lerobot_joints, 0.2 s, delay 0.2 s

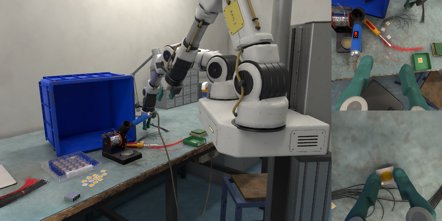R joints 51 72 -10 64 22 37 -44, 372 -618 36, 14 -7 -99, -44 -90 0, 19. L joints -64 17 -1 122 -29 0 31, 276 -246 269, 30 -59 -75, -88 -48 2, 40. Torso joints 686. Camera 313 835 465, -3 -97 -23, -100 4 -2
{"right_j1.pos": 50.6, "right_j2.pos": 71.9, "right_j3.pos": -9.5, "right_j4.pos": 64.5, "right_j5.pos": 22.0, "right_j6.pos": 37.4, "right_j7.pos": -43.8, "right_grip.pos": 26, "left_j1.pos": -64.1, "left_j2.pos": 16.7, "left_j3.pos": -1.0, "left_j4.pos": 121.5, "left_j5.pos": -29.3, "left_j6.pos": -0.1, "left_j7.pos": 31.3, "left_grip.pos": 56, "t1.pos": 686.3}

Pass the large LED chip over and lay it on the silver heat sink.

{"right_j1.pos": 54.7, "right_j2.pos": 55.3, "right_j3.pos": -3.6, "right_j4.pos": 89.9, "right_j5.pos": 19.4, "right_j6.pos": 29.6, "right_j7.pos": -59.9, "right_grip.pos": 26, "left_j1.pos": -76.5, "left_j2.pos": 29.8, "left_j3.pos": -11.4, "left_j4.pos": 114.0, "left_j5.pos": -25.6, "left_j6.pos": -14.4, "left_j7.pos": 28.7, "left_grip.pos": 56, "t1.pos": 686.3}
